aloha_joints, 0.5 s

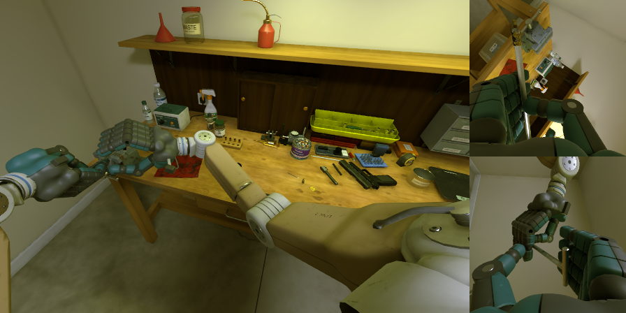R joints 40 5 63 104 -73 -82, 640 69 341, 12 98 15, -1 -15 99, 70, tips 0 -62 180, 43 34 184, 14 34 184, -14 34 184, -43 34 184. L joints 24 14 109 27 -64 -155, 695 166 317, 86 -35 -38, 50 37 78, 0, tips 0 -29 147, 43 -48 185, 14 -48 185, -14 -48 185, -43 -48 185. Torso joints 687. Camera 97 -37 694, 67 -36 -65, -46 -89 0
[0.417, 0.239, 1.911, 0.474, -1.114, -2.704, 0.00, 0.000, -0.029, 0.147, 0.043, -0.048, 0.185, 0.014, -0.048, 0.185, -0.014, -0.048, 0.185, -0.043, -0.048, 0.185, 0.691, 0.085, 1.095, 1.811, -1.270, -1.423, 0.45, 0.000, -0.062, 0.180, 0.043, 0.034, 0.184, 0.014, 0.034, 0.184, -0.014, 0.034, 0.184, -0.043, 0.034, 0.184, 0.687]

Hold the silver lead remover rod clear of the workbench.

[0.418, 0.239, 1.911, 0.474, -1.116, -2.702, 0.00, 0.000, -0.034, 0.146, 0.043, -0.037, 0.184, 0.014, -0.037, 0.184, -0.014, -0.037, 0.184, -0.043, -0.037, 0.184, 0.649, 0.225, 1.250, 1.901, -1.296, -1.292, 0.33, 0.000, -0.040, 0.180, 0.043, 0.035, 0.184, 0.014, 0.035, 0.184, -0.014, 0.035, 0.184, -0.043, 0.035, 0.184, 0.687]
